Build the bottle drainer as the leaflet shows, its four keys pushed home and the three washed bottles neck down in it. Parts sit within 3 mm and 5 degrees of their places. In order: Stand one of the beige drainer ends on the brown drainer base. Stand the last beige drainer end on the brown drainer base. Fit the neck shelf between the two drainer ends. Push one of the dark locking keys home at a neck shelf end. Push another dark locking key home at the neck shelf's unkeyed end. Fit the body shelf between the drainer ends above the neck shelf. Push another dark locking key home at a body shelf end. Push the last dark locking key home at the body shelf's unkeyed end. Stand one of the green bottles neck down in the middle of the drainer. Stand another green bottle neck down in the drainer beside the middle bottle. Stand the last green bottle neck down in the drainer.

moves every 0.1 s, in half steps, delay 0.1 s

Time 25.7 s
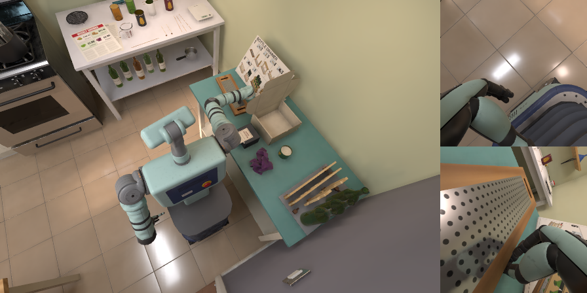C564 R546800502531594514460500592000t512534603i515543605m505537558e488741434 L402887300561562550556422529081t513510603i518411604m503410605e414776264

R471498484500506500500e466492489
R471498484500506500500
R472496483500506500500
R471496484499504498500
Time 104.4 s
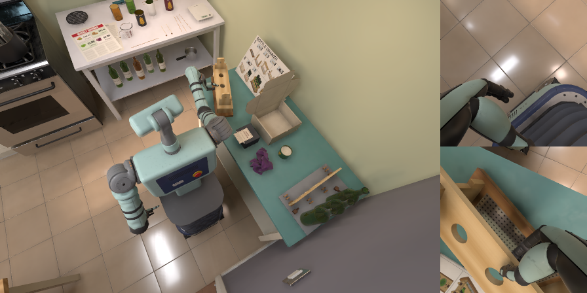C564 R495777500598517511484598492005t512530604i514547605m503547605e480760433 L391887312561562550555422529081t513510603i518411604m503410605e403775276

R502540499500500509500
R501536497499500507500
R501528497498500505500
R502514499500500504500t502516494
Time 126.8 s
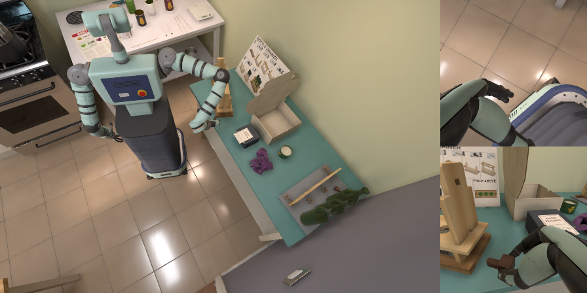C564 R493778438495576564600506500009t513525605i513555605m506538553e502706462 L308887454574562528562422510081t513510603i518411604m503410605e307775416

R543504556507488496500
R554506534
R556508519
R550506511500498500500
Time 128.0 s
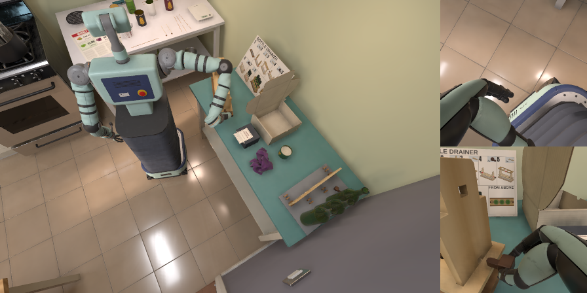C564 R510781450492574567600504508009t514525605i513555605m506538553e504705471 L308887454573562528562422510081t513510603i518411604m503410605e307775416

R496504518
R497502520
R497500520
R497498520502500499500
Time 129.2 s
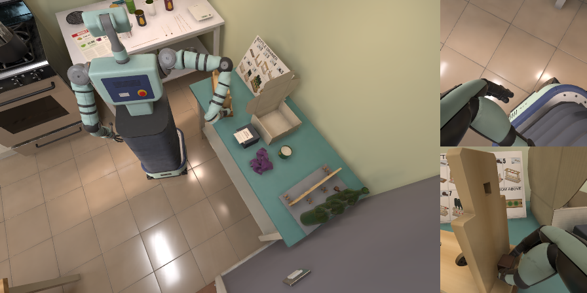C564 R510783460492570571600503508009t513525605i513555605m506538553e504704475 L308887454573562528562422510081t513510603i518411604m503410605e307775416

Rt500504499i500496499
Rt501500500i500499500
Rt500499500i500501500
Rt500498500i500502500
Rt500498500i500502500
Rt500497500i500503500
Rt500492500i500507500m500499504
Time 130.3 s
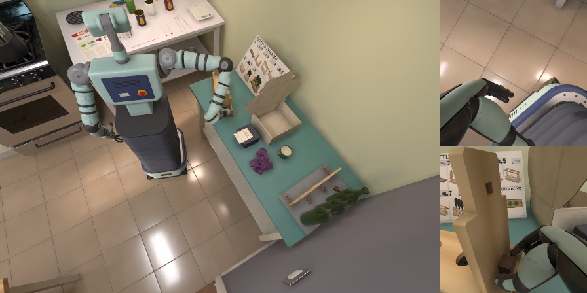C564 R510783460492570571600503508023t513515605i513564606m506537558e504704475 L308887454573562528562422510081t513510603i518411604m503410605e307775416

Rm500499503
R499486498
R500468491
R490456483m500500501
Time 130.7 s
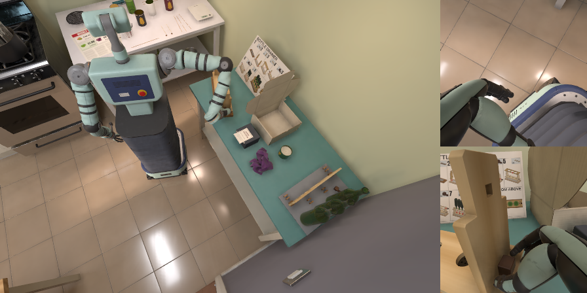C564 R510781459492570571600503508023t513515605i513564606m506536562e504703475 L308887454573562528562422510081t513510603i518411604m503410605e307775416

R476452477
R471458477
R472470483
R481482490
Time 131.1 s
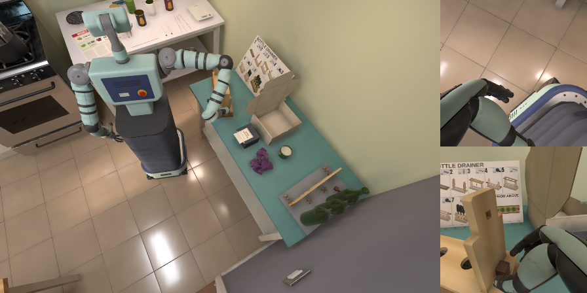C564 R505772454492570571600503508023t513515605i513564606m506536562e504700474 L308887454573562528562422510081t513510603i518411604m503410605e307775416

R489492497
hold
hold
hold
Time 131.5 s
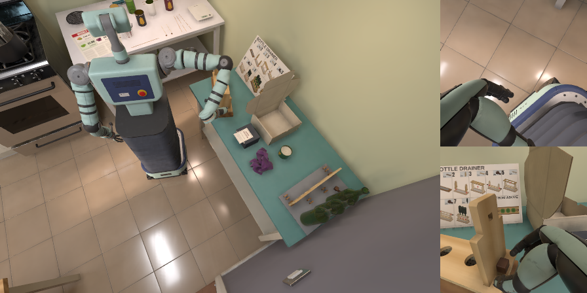C564 R503771453492570571600503508023t513515605i513564606m506536562e504700473 L308887454573562528562422510081t513510603i518411604m503410605e307775416

hold
R485478494t499502500i500498500
R472458486i500499500
R460442479i500499500
R450432473
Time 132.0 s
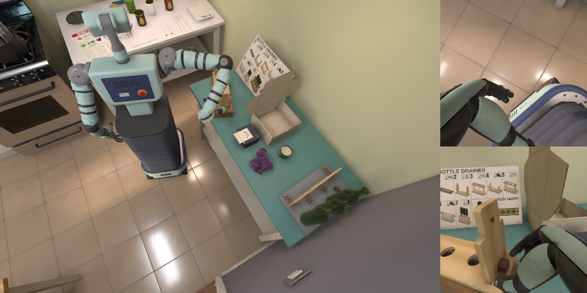C564 R499765451492570571600503508021t512516605i513563606m506536562e503697471 L308887454573562528562422510081t513510603i518411604m503410605e307775416

R445426471e484450463
R446426473e477438458
R451430475t500499500e471438461
R458438478
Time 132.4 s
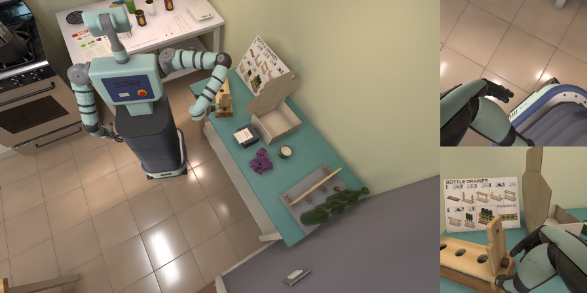C564 R489751445492570571600503508021t512517605i513563606m506536562e500688465 L308887454573562528562422510081t513510603i518411604m503410605e307775416

R468452484
R478468489
R488482495
hold
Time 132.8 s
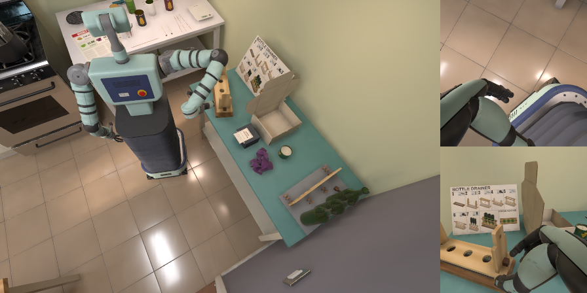C564 R482741441492570571600503508021t512516605i513563606m506536562e495679460 L308887454574562528562422510081t513510603i518411604m503410605e307775416

R499498503
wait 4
R499498503
hold
hold
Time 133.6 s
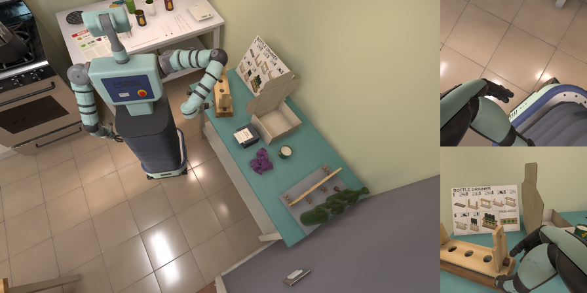C564 R482741441492570571600503508021t512516605i513563606m506536562e495679460 L308887454573562528562422510081t513510603i518411604m503410605e307775416

R497498502
R496502505498492501500
R493510516492472502500
R487520526483444503500e523524542
R484526532478414501500e532534565
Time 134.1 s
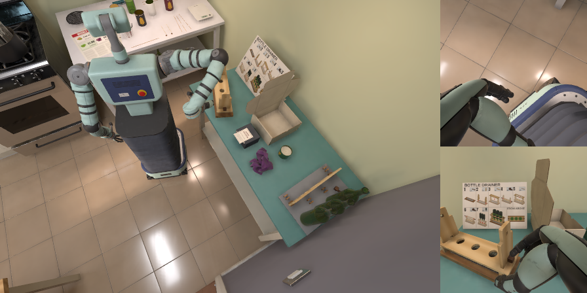C564 R480743443480573566597505524022t512516605i513563606m506536562e496680462 L308887454574562528562422510081t513510603i518411604m503410605e307775416

R484524532477384497500e530532591
R493512525482358489500e522528609
R513496515494338481500e508514629
R545476511505324476500e488490638
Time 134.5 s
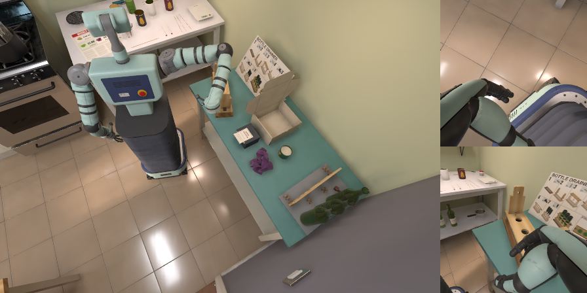C564 R478747446445584505521508597022t512516605i513563606m506536562e502687488 L308887454573562528562422510081t513510603i518411604m503410605e307775416

R579452511515316473500e465466639
R607428518521320472500e445442623
R621406528522332474500e428422600
R621386536518348479500e421414572
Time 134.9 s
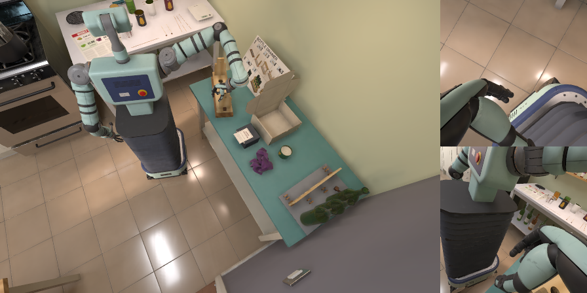C564 R502733449492594468409506540022t512516605i513563606m506536562e491675515 L308887454573562528562422510081t513510603i518411604m503410605e307775416

R605378535512370480500e420414545
R581384530506396483500e428424522
R556402522501424486500e441442510
R532432512500452491500e463462503
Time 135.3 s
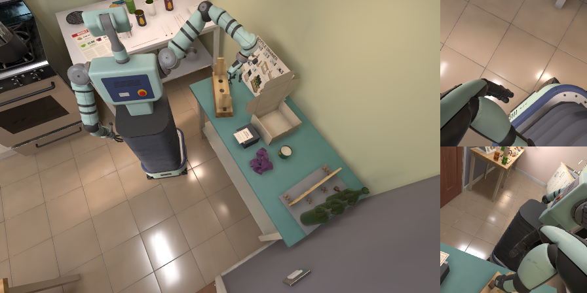C564 R522708457527595482410518461022t512516605i513563606m506536562e475658522 L308887454574562528562422510081t513510603i518411604m503410605e307776416

R514466504500478496500
R504490500499494498500
R500498500
hold
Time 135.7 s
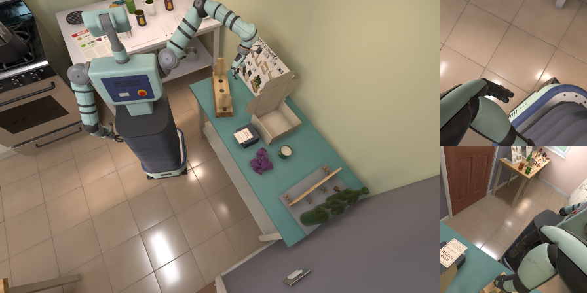C564 R525704457530594484415519451022t512516605i513563606m506536562e473656522 L308887454573562528562422510081t513510603i518411604m503410605e307775416

hold
hold
hold
R496496497
hold
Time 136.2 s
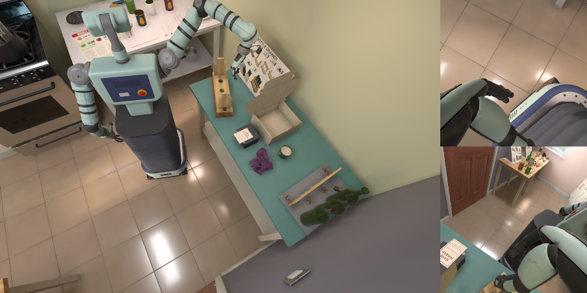C564 R524704457530594484415519452022t512516605i513563606m506536562e473656522 L308887454573562528562422510081t513510603i518411604m503410605e307775416

hold
hold
B498499501
B493498502
B487496503
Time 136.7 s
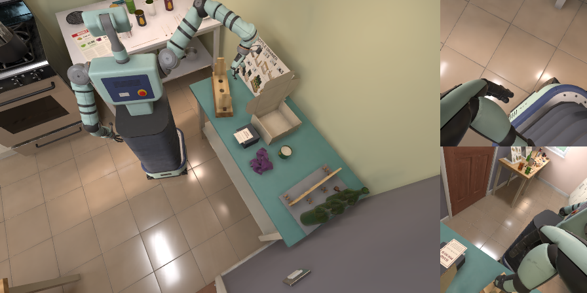C564 R524704457530594484415519451022t512516605i513563606m506536562e473656521 L308887453574562528562422510081t513510603i518411604m503410605e308775415

B482494504
B478492505
B473491506
B468490508
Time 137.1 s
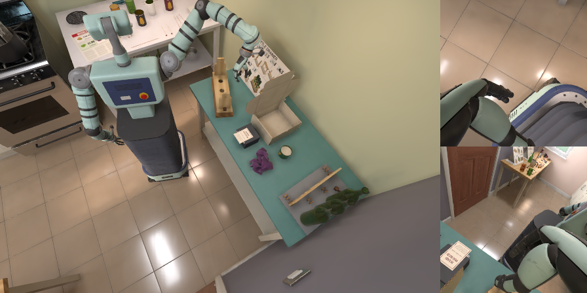C564 R529704451530594485415519450022t512516605i513563606m506536562e477656513 L313887444573562529562422511081t513510603i518411604m503410605e314775405

B464488509
B460486510
B456485511
B452483512
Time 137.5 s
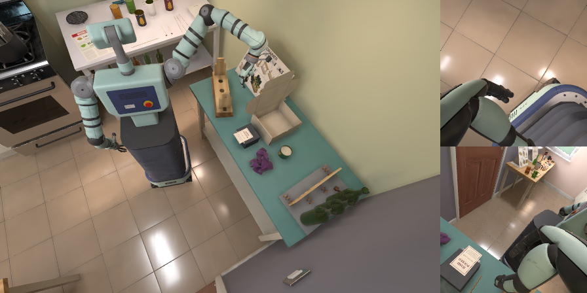C564 R538704440531594485417519448022t512516605i513563606m506536562e485656500 L322887427572562531561422513081t513510603i518411604m503410605e325775387

B448482512
B445481513
B443480514
B440479515
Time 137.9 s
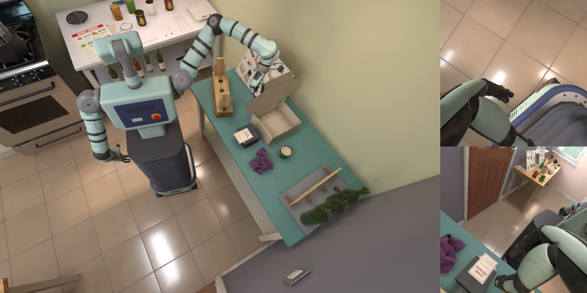C564 R551704425531594487419519445022t512516605i513563606m506536562e496656482 L336887403571562534561422515081t513510603i518411604m503410605e341775362

B437479515
B436478515
B434477516
B433477517
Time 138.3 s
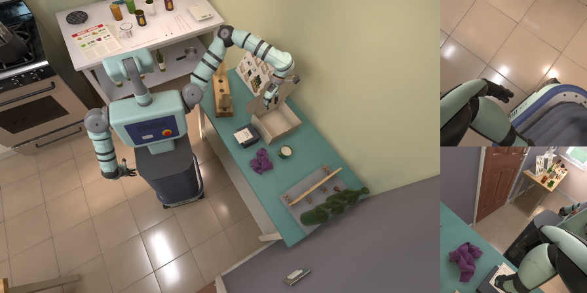C564 R565704409532594488421519441022t512516605i513563606m506536562e506656467 L351887379569562537560422517081t513510603i518411604m503410605e355775341

B432476517
B432476516
B432477516
B432477517
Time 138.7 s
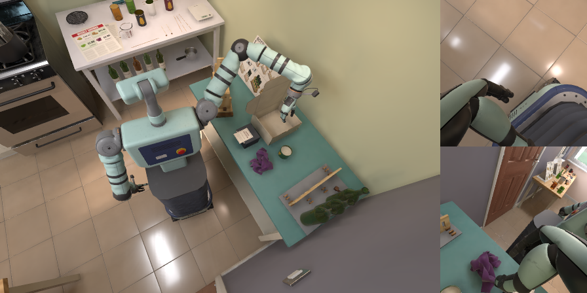C564 R586704389533594490425519437022t512516605i513563606m506536562e525656440 L374887346567562541559422521081t513510603i518411604m503410605e383775305

B433476516
B434477516
B436478516
B438478515
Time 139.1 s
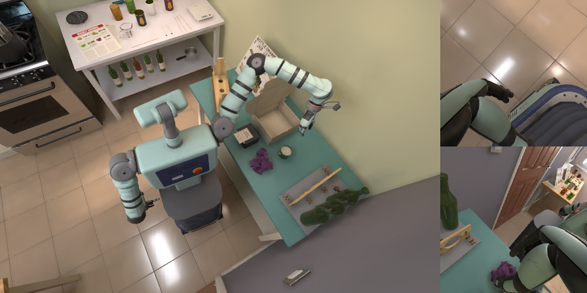C564 R605704372533594492428519433022t512516605i513563606m506536562e542656421 L395887318565562544558422524081t513510603i518411604m503410605e406775279

B439479514
B442480514
B445481514
B449482513
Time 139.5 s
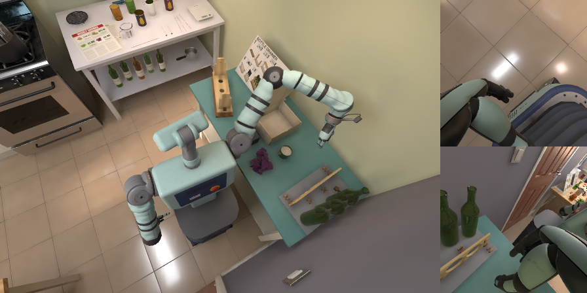C564 R623704358533594493431519430022t512516605i513563606m506536562e557656404 L416887295563562547557422526081t513510603i518411604m503410605e428775256

B452483512
B455485511
B459487509
B464488508
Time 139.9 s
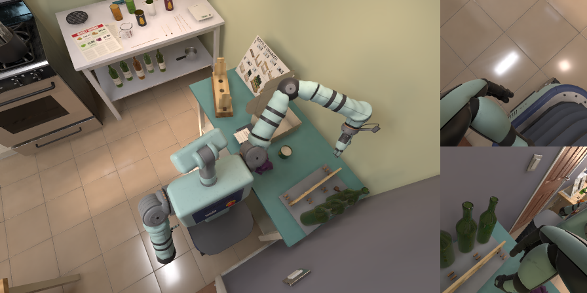C564 R637704348533594494434519427022t512516605i513563606m506536562e569656392 L433887277561562550556422528081t513510603i518411604m503410605e445775240

R494496501 B468489508
B473491507
B478492506
B482494504
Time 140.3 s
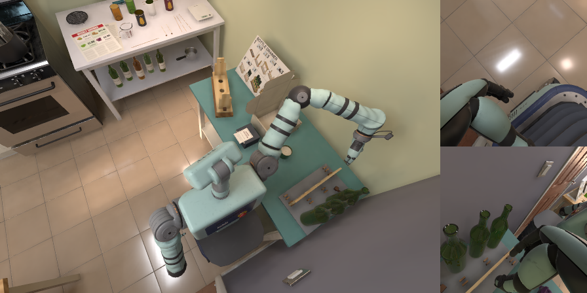C564 R647704341534594495436519426022t512516605i513563606m506536562e577656384 L444887266560562551555422530081t513510603i518411604m503410605e456775230

B487496503
B493497502
hold
hold
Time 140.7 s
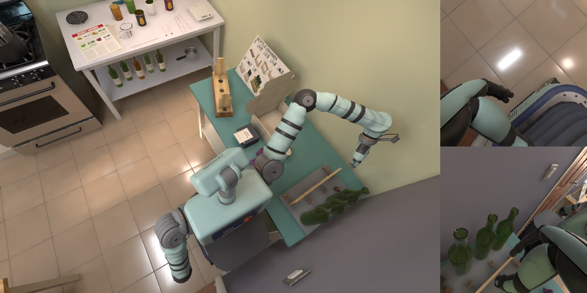C564 R650704338534594496436519425022t512516605i513563606m506536562e579656382 L448887262559562552555422530081t513510603i518411604m503410605e460775227

hold
hold
hold
R502502499
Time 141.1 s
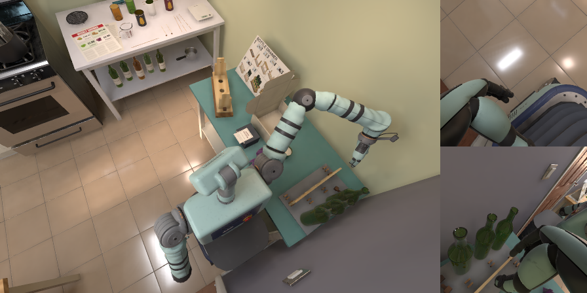C564 R650704339534594495436519425022t512516605i513563606m506536562e579656382 L447887262560562551555422530081t513510603i518411604m503410605e460775227

R510520506
R518544515
R529566523501500502500
R537582530502502503500
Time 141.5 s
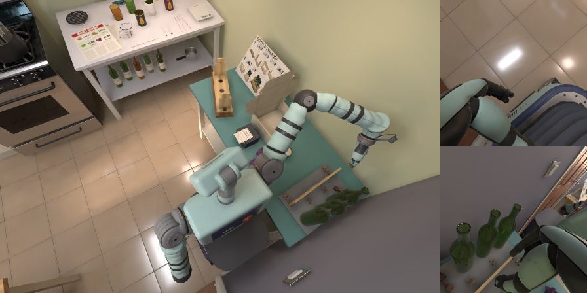C564 R653712342533594495436519425022t512516605i513563606m506536562e584660383 L448887262560562551555422530081t513510603i518411604m503410605e460775227

R539588529
R539590524501500502500
R534592515
R530594504
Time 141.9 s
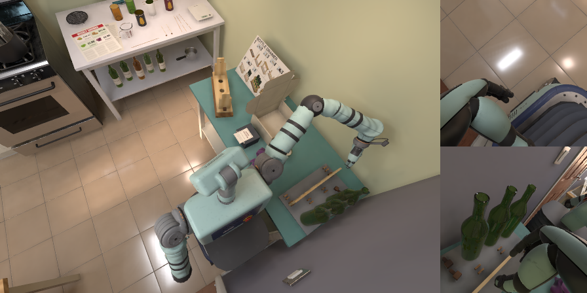C564 R662733348530595495435517426022t512516605i513563606m506536562e595669382 L448887262560562551555422530081t513510603i518411604m503410605e460775227

R526594490502500499500
R522594478
R521594472
R519594469
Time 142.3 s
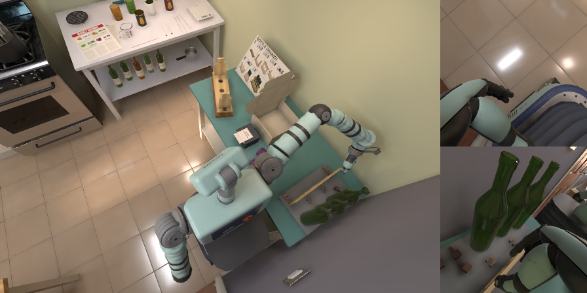C564 R668755345530595495435517426022t512516605i513563606m506536562e606679377 L448887262560562551555422530081t513510603i518411604m503410605e460775227

R518594467
R517594470
R517590472
R515580473
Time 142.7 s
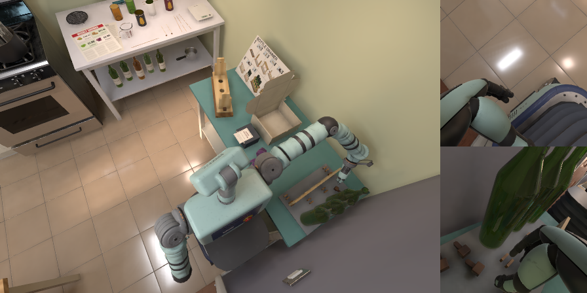C564 R673777338530595495434517426022t512516605i513563606m506536562e617690366 L448887262560562551555422530081t513510603i518411604m503410605e460775227

R512558480
R507538487
R502518495
R499502498500500500500
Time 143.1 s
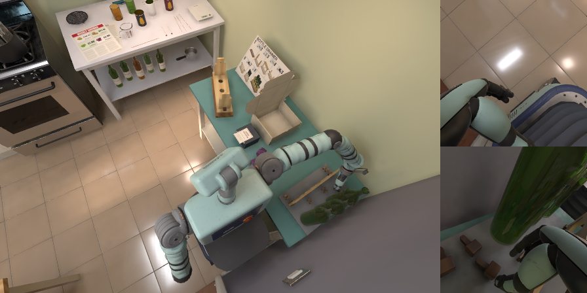C564 R675789335530595495435517426022t512516605i513563606m506536562e621696360 L448887262559562551555422530081t513510603i518411604m503410605e460775227

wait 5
R498496501
hold
hold
R502512499
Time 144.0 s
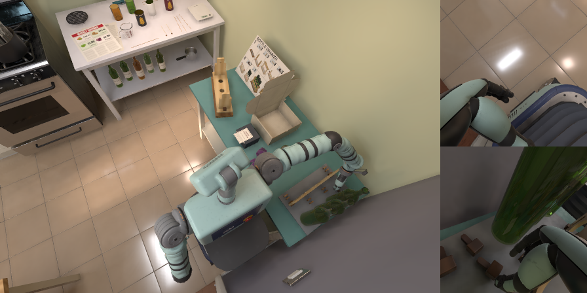C564 R675789335530595495434517426022t512516605i513563606m506536562e621697360 L448887262560562551555422530081t513510603i518411604m503410605e460775227

R506526499499502498500
R506526499
R506520499
R504516500
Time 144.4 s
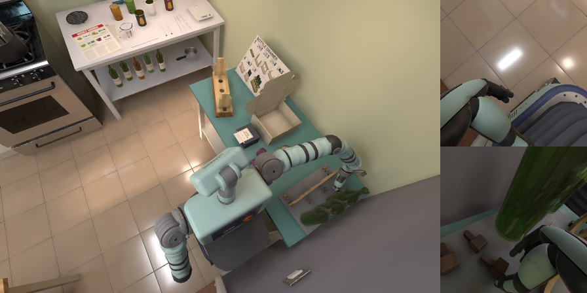C564 R677794334530595495434517427022t512516605i513563606m506536562e623703356 L448887262559562551555422530081t513510603i518411604m503410605e460775227

R503514501
hold
hold
hold
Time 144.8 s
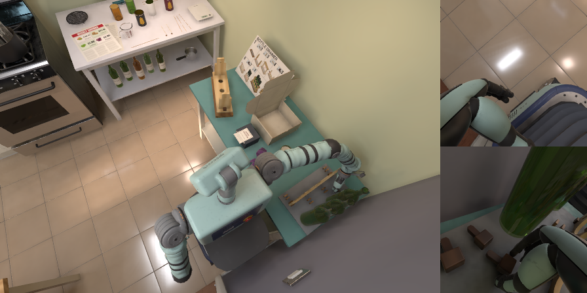C564 R678797334531595495434517427022t512516605i513563606m506536562e623705355 L448887262560562551555422530081t513510603i518411604m503410605e460775227

Rt500503500i500496500
Rt500506500i500494500
Ri500494500
Rt500505500i500494500
Rt500505500i500494500
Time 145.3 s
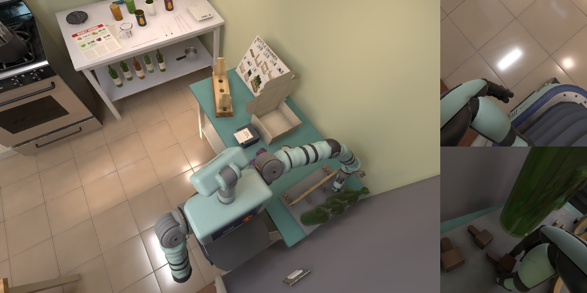C564 R678797334531595495434517427014t512521605i513558606m506536562e623705355 L448887262560562551555422530081t513510603i518411604m503410605e460775227

Rt500505500i500494500
Rt500501499i500498499
Rt501505498i501494498m500500499
Rt501508498i502491497m500500497
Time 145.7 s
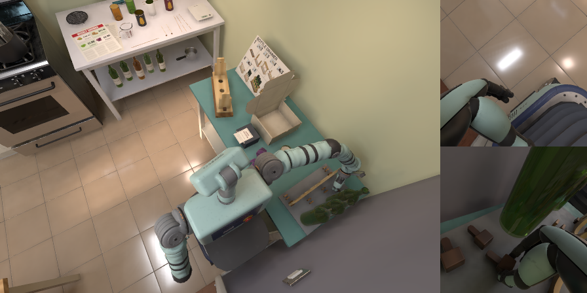C564 R678797334531595495434517427011t512522605i512555606m506536562e623705355 L448887262560562551555422530081t513510603i518411604m503410605e460775227

Rt501509498
R497494499i501492498m500500497
R497484499m500500497
R498472501
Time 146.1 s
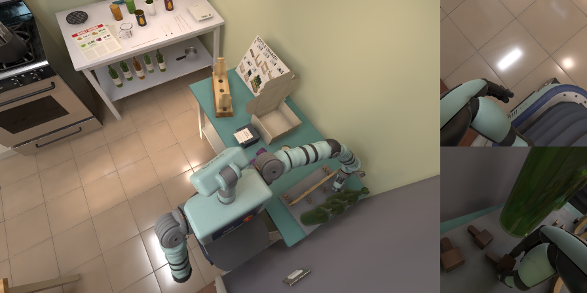C564 R678797334531595495434517427009t513523604i513554605m506537560e623705355 L448887262559562551555422530081t513510603i518411604m503410605e460775227

R497458499m500500497
R497452499
R497454499
R497462499m500500498
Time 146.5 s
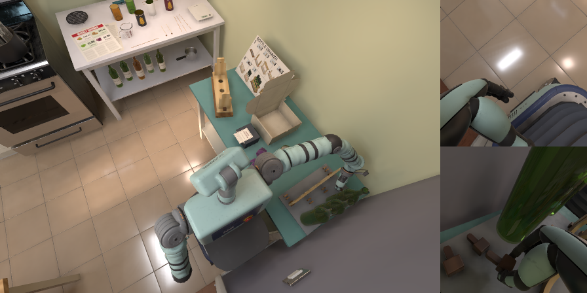C564 R678788334531595495434518427010t513523604i513554605m506537556e621697359 L448887262560562551555422530081t513510603i518411604m503410605e460775227

R498478501
hold
Rm500501498
hold
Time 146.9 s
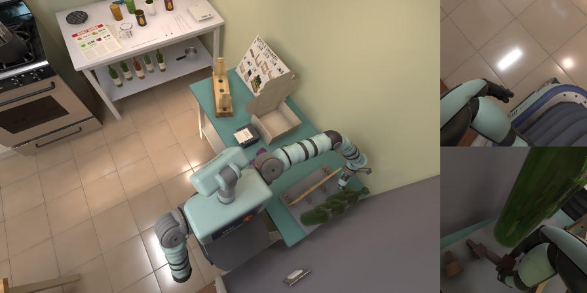C564 R678785334531595495434517427010t513523604i513554605m506537554e621696360 L448887262560562551555422530081t513510603i518411604m503410605e460775227

R500492500
R507472505
R515446510
R524422514
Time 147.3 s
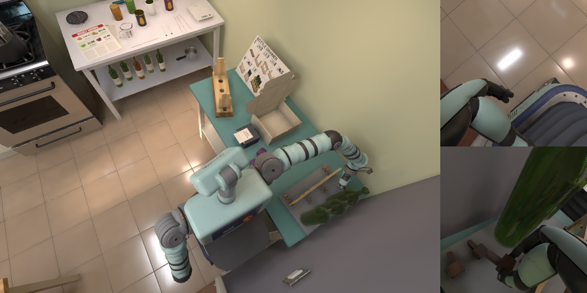C564 R679783335531595495434517427010t513523604i513554605m506538553e620695361 L448887262559562551555422530081t513510603i518411604m503410605e460775227

R529406518
R526398518
R522398515
R515396510
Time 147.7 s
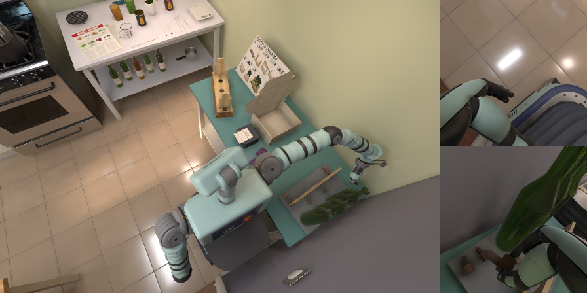C564 R686760339531595495434517427010t513523604i513554605m506538553e618690364 L448887262560562551555422530081t513510603i518411604m503410605e460775227

R505394504
R487396493
R470400483
R451410475
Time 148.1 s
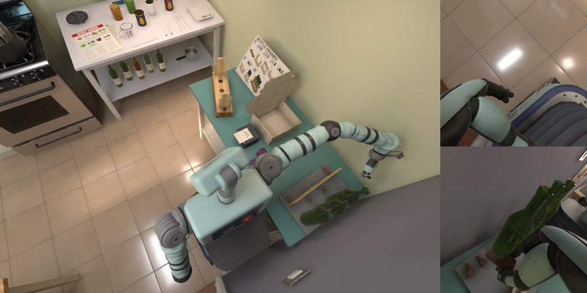C564 R685738339531595495434518427010t513523604i513554605m506538553e613685370 L448887262559562551555422530081t513510603i518411604m503410605e460775227

R438420466
R430426461
R426432459
R426440459
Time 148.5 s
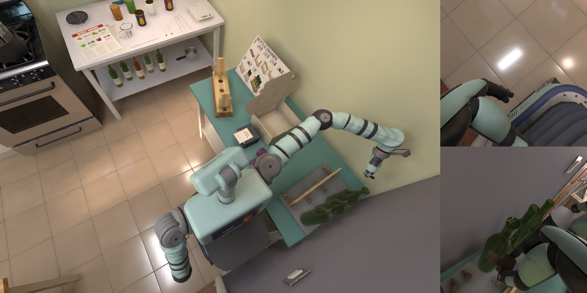C564 R672721331532595495434518427010t513523604i513554605m506538553e604679380 L448887262560562551555422530081t513510603i518411604m503410605e460775227

R433446462
R449458471
R466472480
R482486487
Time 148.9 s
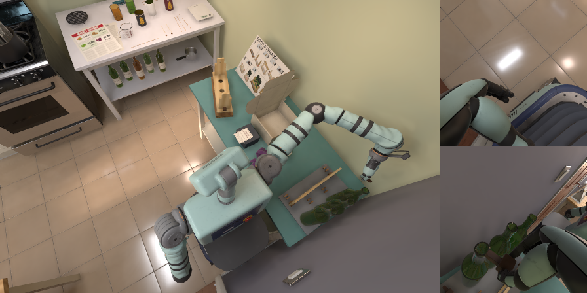C564 R659711324532595495434518427010t513523604i513554605m506538553e599677383 L448887262560562551555422530081t513510603i518411604m503410605e460775227

R493494495
hold
hold
B502500500
